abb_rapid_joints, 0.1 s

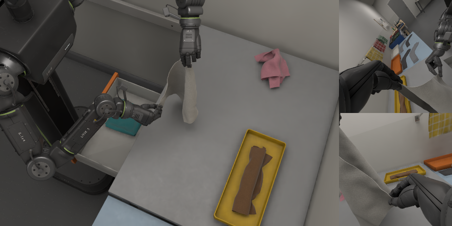R joints 31 28 -49 124 7 -65 107, 509 10 1043, 30 77 -56, 93 -36 0, 0, tips 13 30 106, 20 41 105, 7 40 106, -9 36 47, -18 35 43. L joints 123 39 -112 85 136 -50 -41, 575 98 1244, 17 -11 -98, -29 94 -15, 0, tips 12 -35 106, 21 -42 105, 5 -42 107, -9 -36 47, -18 -35 43. Torso joints 795. Base. Camera 806 -534 2172, -20 42 -88, 91 41 -1
T_ROB_R: MoveAbsJ [30.6,27.9,-49.3,123.6,7.4,-64.8,106.7], vmax, fine, tool0;
T_ROB_R: g_MoveTo 0.0;
T_ROB_R: Set_thumb [12.9,30.1,105.8];
T_ROB_R: Set_index [20.3,41.1,105.3];
T_ROB_R: Set_middle [6.9,40.3,106.5];
T_ROB_R: Set_ring [-8.9,35.8,47.0];
T_ROB_R: Set_little [-18.4,35.1,42.6];
T_ROB_L: MoveAbsJ [122.6,39.5,-111.9,85.4,136.1,-50.1,-41.0], vmax, fine, tool0;
T_ROB_L: g_MoveTo 0.0;
T_ROB_L: Set_thumb [12.4,-34.5,105.8];
T_ROB_L: Set_index [21.1,-41.5,105.4];
T_ROB_L: Set_middle [4.5,-41.7,107.0];
T_ROB_L: Set_ring [-8.8,-35.8,46.9];
T_ROB_L: Set_little [-18.2,-34.9,42.8];
Set_torso [794.5];
Set_base [0.0,0.0,0.0];

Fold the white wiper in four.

T_ROB_R: MoveAbsJ [35.0,33.4,-48.3,126.1,19.1,-67.5,100.9], vmax, fine, tool0;
T_ROB_R: g_MoveTo 0.5;
T_ROB_R: Set_thumb [13.8,45.4,100.9];
T_ROB_R: Set_index [18.1,36.3,103.6];
T_ROB_R: Set_middle [4.9,32.9,102.5];
T_ROB_R: Set_ring [-9.1,36.0,46.8];
T_ROB_R: Set_little [-17.8,34.4,43.1];
T_ROB_L: MoveAbsJ [129.5,39.7,-119.4,92.6,128.6,-43.8,-23.7], vmax, fine, tool0;
T_ROB_L: Set_thumb [14.0,-49.8,101.3];
T_ROB_L: Set_index [18.4,-34.8,102.7];
T_ROB_L: Set_middle [4.3,-33.3,102.5];
T_ROB_L: Set_ring [-9.0,-36.0,46.6];
T_ROB_L: Set_little [-17.9,-34.9,42.8];
Set_base [0.1,0.0,0.0];
